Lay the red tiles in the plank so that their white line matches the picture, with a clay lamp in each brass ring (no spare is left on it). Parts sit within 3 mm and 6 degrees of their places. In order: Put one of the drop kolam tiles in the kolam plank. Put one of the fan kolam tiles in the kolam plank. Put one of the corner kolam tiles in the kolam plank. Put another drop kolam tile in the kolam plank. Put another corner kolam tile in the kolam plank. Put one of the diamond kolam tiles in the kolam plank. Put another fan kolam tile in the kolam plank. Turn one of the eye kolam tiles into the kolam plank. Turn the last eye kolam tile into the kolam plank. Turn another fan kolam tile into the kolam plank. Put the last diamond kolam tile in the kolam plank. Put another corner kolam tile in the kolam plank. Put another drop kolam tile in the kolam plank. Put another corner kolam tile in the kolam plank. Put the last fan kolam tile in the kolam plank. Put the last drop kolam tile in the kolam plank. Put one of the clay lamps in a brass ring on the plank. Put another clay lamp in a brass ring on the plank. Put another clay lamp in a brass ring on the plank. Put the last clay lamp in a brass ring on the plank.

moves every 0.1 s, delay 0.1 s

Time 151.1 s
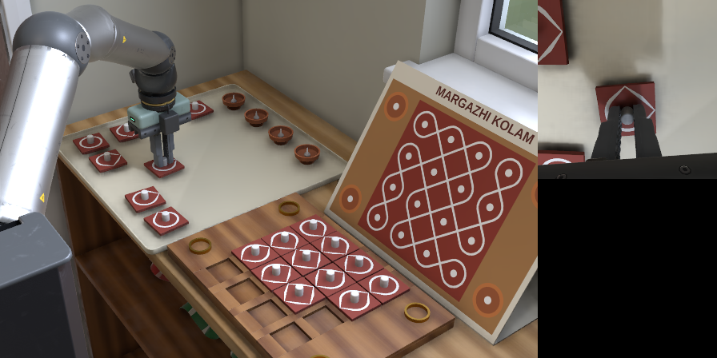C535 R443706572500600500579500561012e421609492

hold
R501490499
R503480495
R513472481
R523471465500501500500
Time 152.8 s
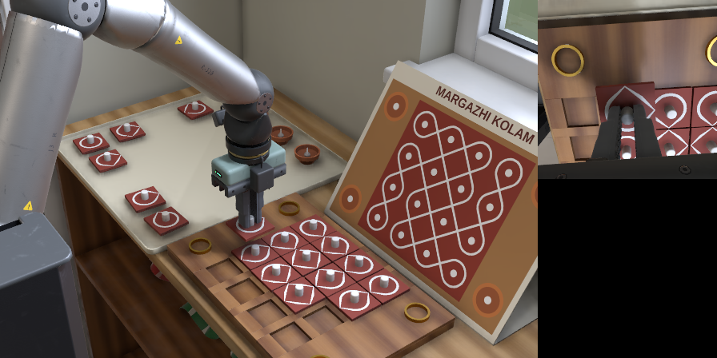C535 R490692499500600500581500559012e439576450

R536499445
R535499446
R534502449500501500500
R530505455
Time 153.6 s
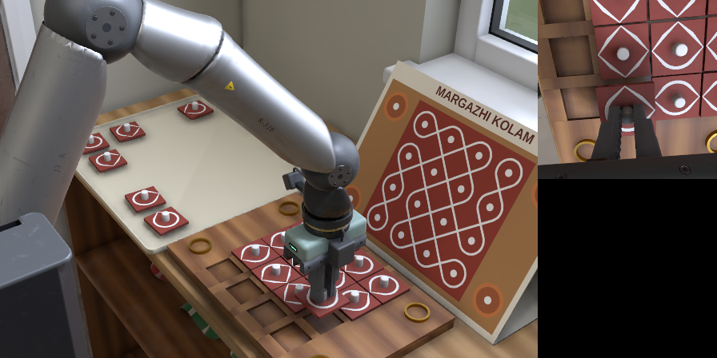C535 R514695463500600501582500557012e450576440

R500500500
hold
R500501500
R500508500
R500516500
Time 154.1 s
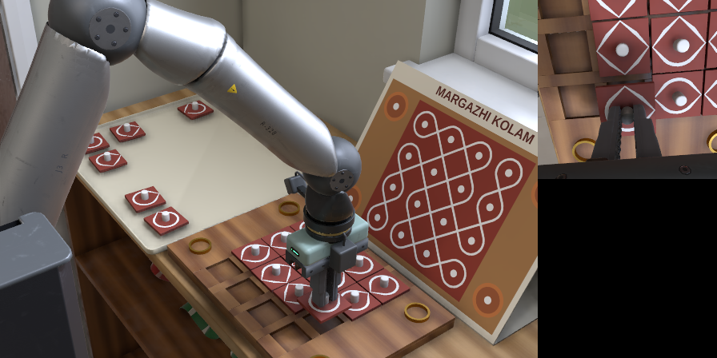C535 R514696463500600501582500557012e451577441

R500516500
R500511500500501499500
R500507500
R500505500500500500519
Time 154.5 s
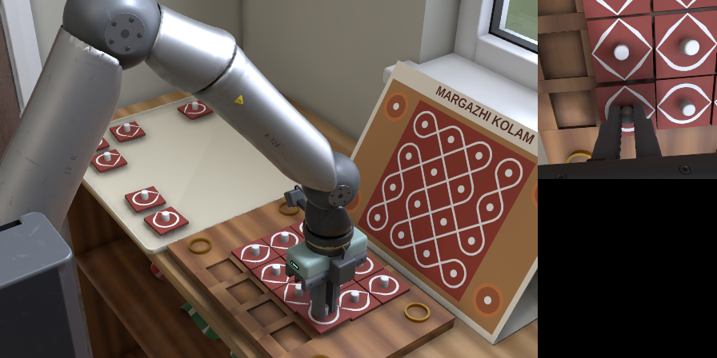C535 R514702463500600500582499557012e454579442

hold
hold
hold
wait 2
R498491502
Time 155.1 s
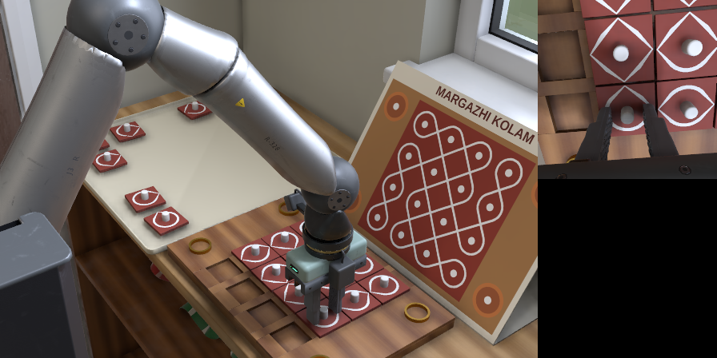C535 R514703463500600501582499557031e454579442

R494482506
R482479519
R469482533500501500500
R460488542
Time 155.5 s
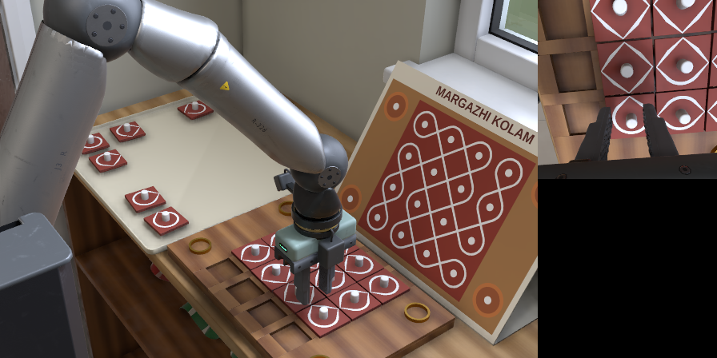C535 R506695471501600501583499556031e446575442

R457495544500502500500
R456500545
R457501546500501501500
R457500546500501501500
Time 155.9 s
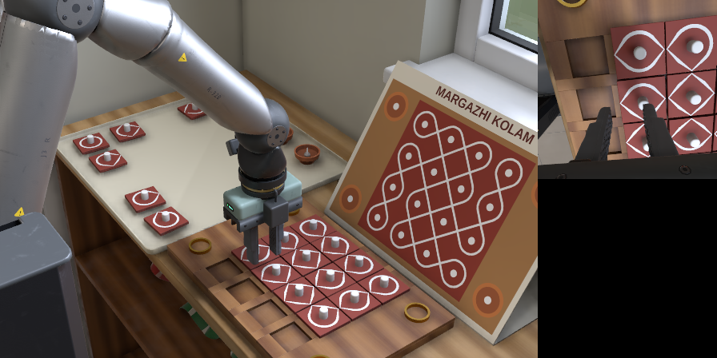C535 R487694491500600500584499555031e436574447

R457501545500502500500
R457501545
R457501546500501500500e481507521
R457501546500501501500
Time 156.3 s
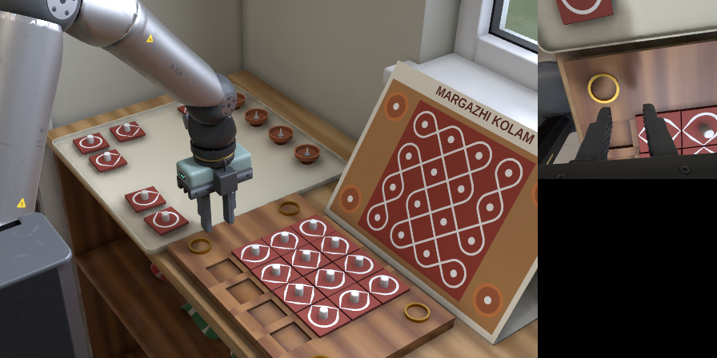C535 R468694511501600500585499553031e428576456

R456501546500501501500
R457501545500502500500
R457502545
R461503542501501500500
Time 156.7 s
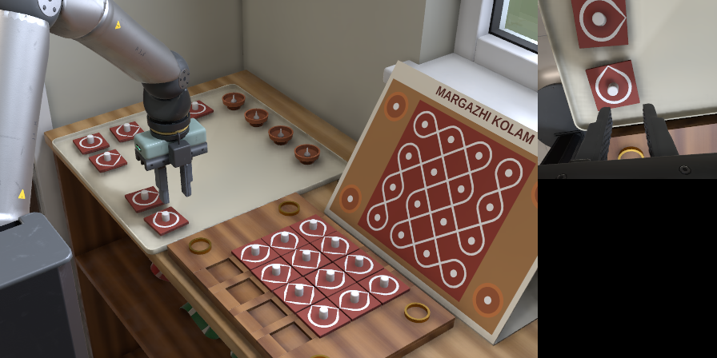C535 R449695531500600499586500551031e421581466

R465505537
R475507526
R486507514500501500500
R495504505
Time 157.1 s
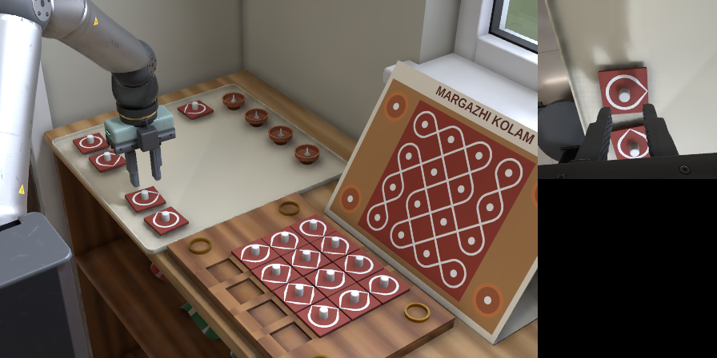C535 R438697543500600500587500550031e416586473

hold
hold
R501500500
R500502500
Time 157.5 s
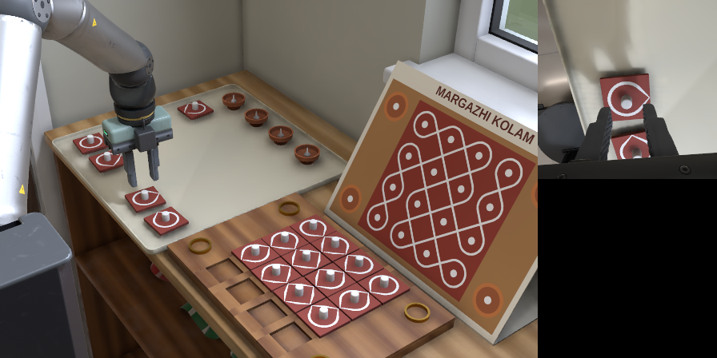C535 R438698544500600500587500549031e416586473

R500511500
R500519499
R501520500
R500515500
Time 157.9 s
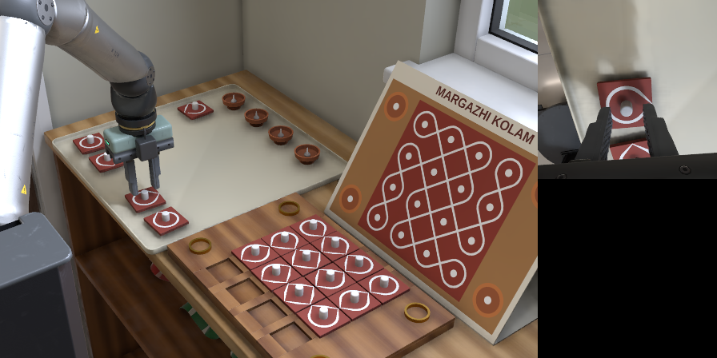C535 R438704543500600500587500549031e417589476

R500508500
R500502500
hold
R500500500500499500469
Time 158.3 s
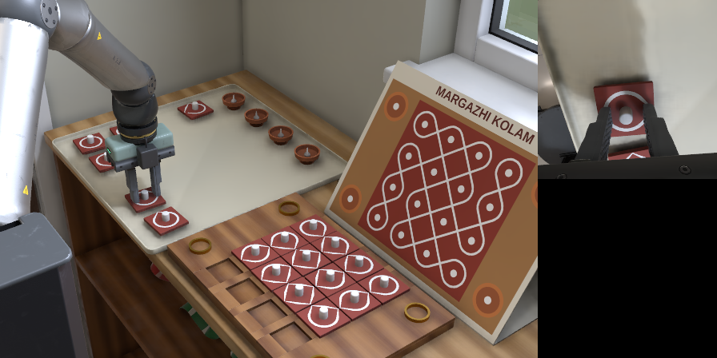C535 R438706543500600500587500549031e417590477

hold
hold
hold
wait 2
R500490500
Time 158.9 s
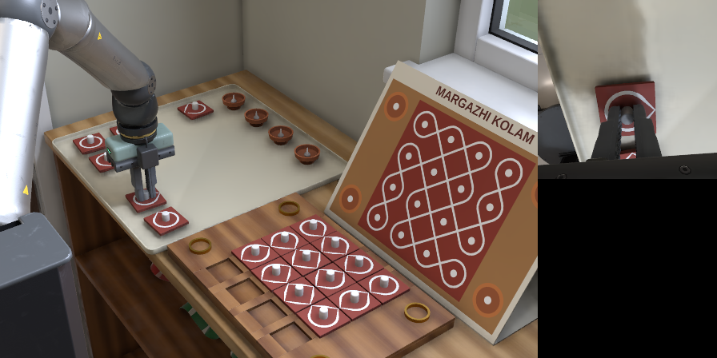C535 R438706543500600500587500550012e417590477

R502480497
R512473484
R523472469500499500500
R531478458500498500500
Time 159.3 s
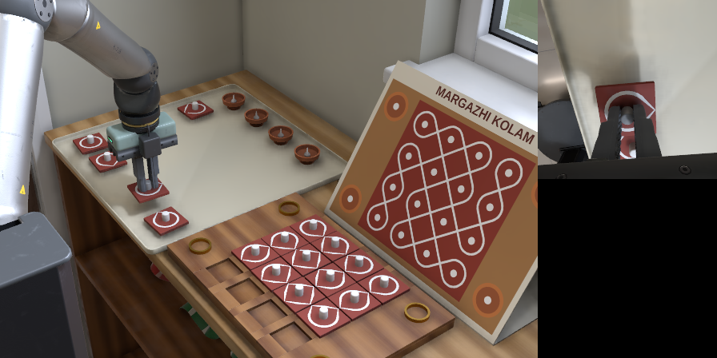C535 R443696536500600500586499551012e418582468

R535488453500498500500
R537496451499498500500
R537498450499497500500
R536499451
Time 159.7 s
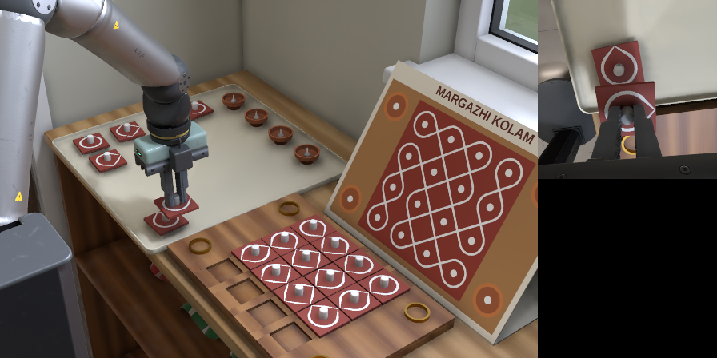C535 R459693515500600500584500554012e424575455

R536500451500498500500
R533502455500498500500
R529504460499498500500
R520507473
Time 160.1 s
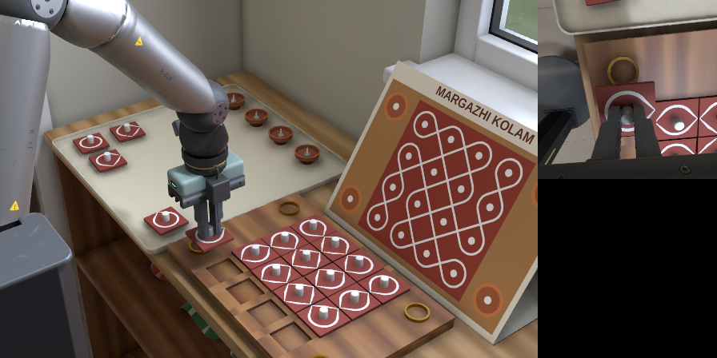C535 R473694495500600500583500556012e430572446

R511509485
R504506494
hold
hold
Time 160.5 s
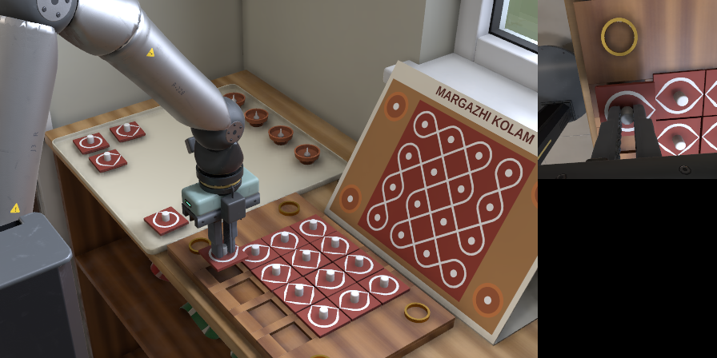C535 R476696491500600500582500557012e431572446

hold
R501508500
R501517500501500500500
R500517500
R500511500
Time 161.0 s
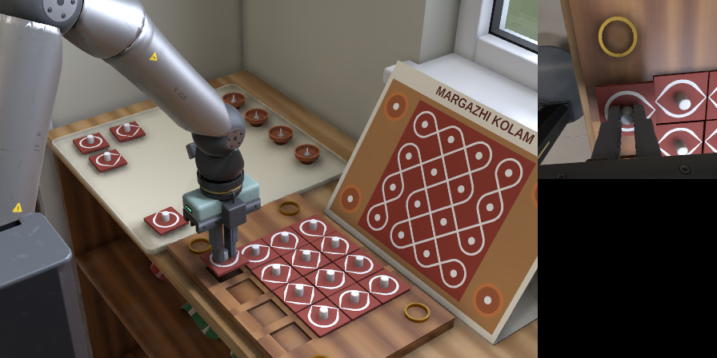C535 R476701491500600500582500557012e434574450

R500507500
R500505500500500500519
R500503500
hold
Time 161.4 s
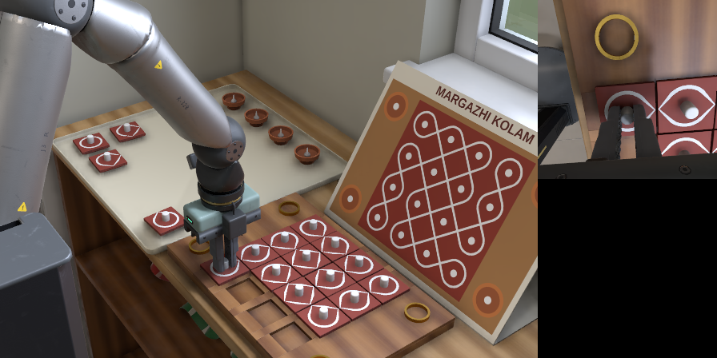C535 R476704491500600500582500557026e434575451

hold
hold
hold
R498490502
R495480507
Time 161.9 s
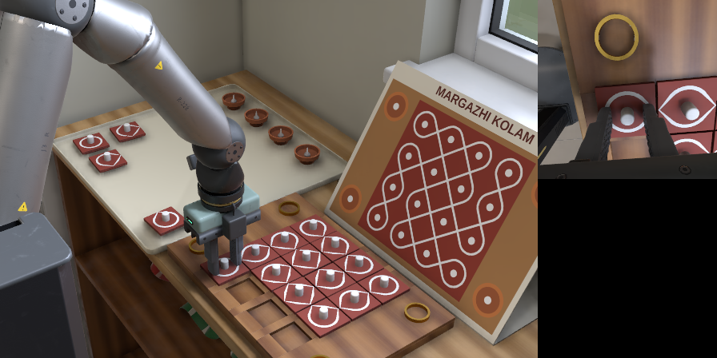C535 R476702491500600501582499557031e434574450

R483478523
R471481541
R463489550
R461496553500501500500
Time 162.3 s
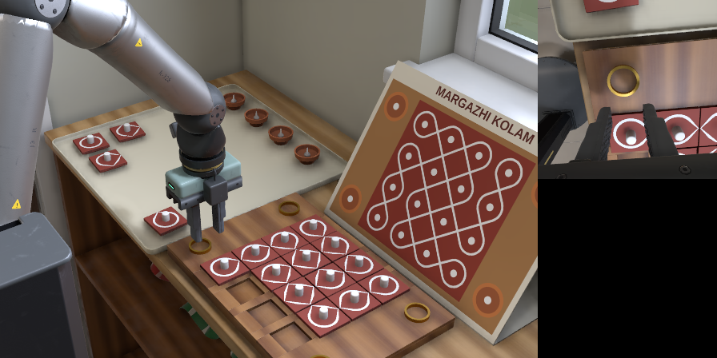C535 R465694507500600500582499557031e427574452

R460500555
R460500556500501501500
R460501555500501501500
R460501555500501500500
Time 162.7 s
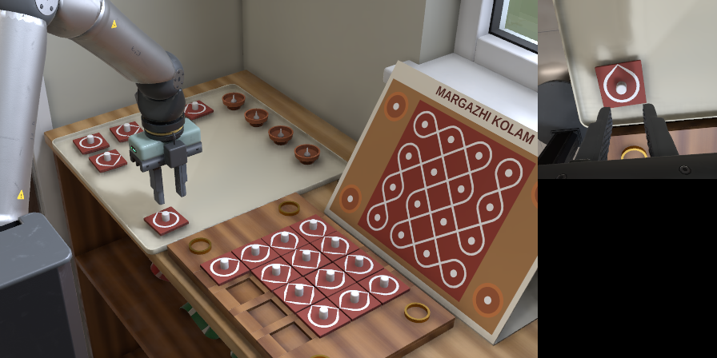C535 R447694531500600500583500555031e421580465

R460501555
R460501555
R460501554501501500500e481527531
R461501553e481531531
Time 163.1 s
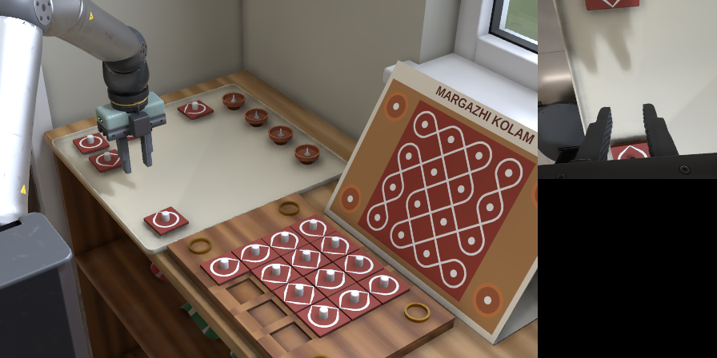C535 R430694556500600500584500554031e413591479

R464503550e484534530
R469505544
R477507531
R487508518501501501500
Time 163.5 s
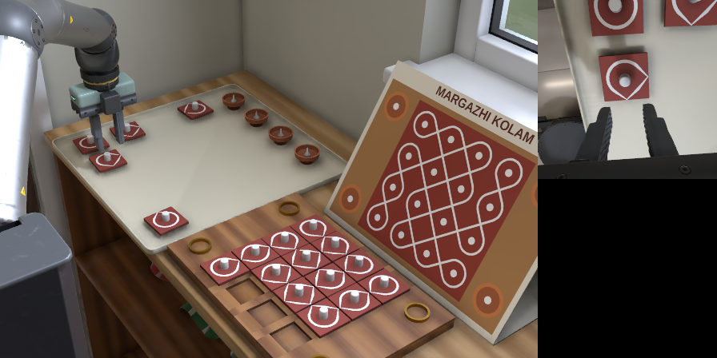C535 R416696574501600500584500554031e407605490

R495505508
R499501503500500500500
hold
hold
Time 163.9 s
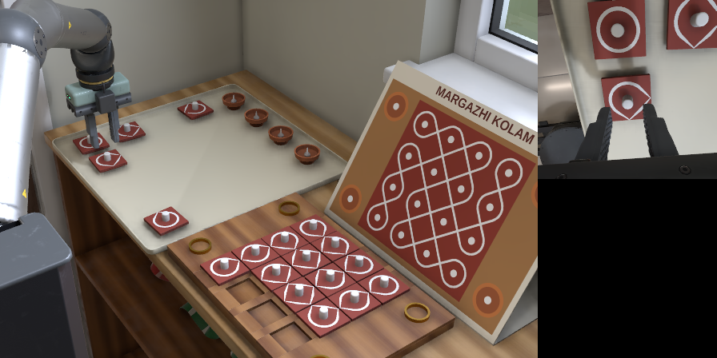C535 R415698577500600500584500554031e407608492

R501510500
R501520500
R500521500
R500515500
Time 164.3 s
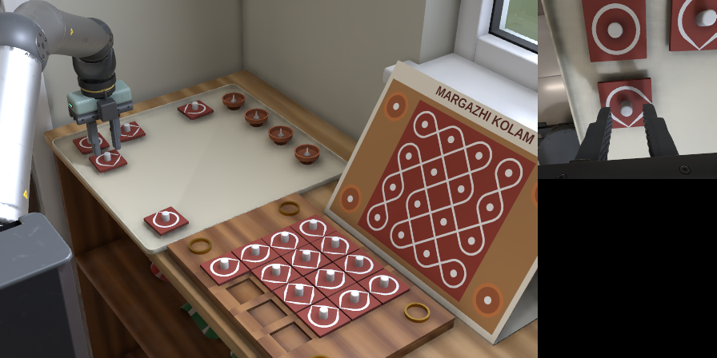C535 R415704577500600500584500554031e407610493

R500508500
hold
hold
R500500500500500500469
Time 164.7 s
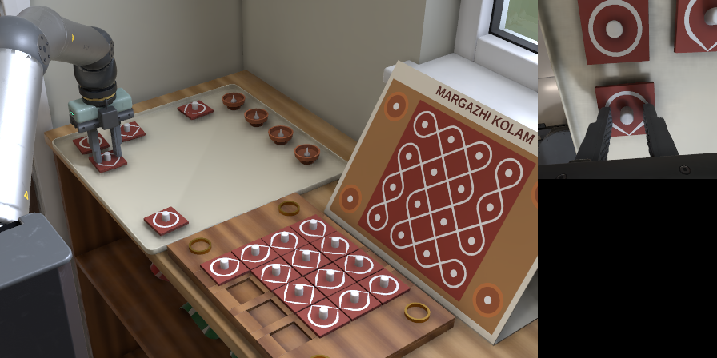C535 R415706576500600500584500554031e407611494

hold
hold
hold
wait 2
R501490499
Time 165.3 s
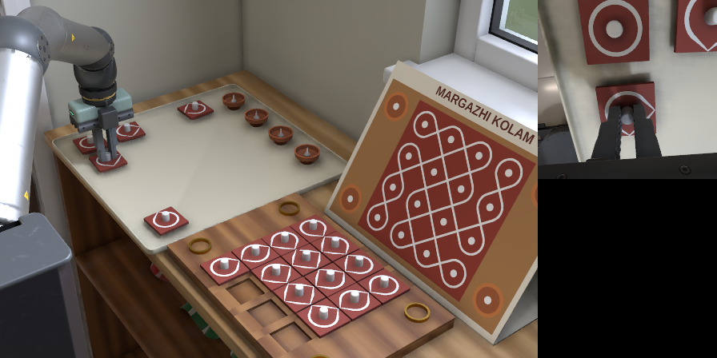C535 R415706576500600500584500554012e407611494

R504479495
R515471480
R526471464
R535479451500499500500
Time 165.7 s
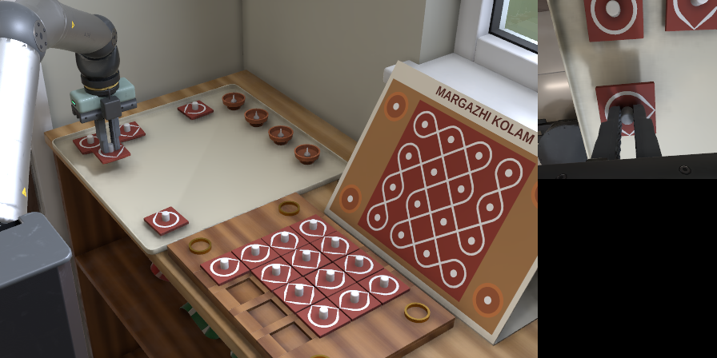C535 R421695568500600500584500553012e410599486

R539491446
R540497444
R540498444
R541499444499499500500
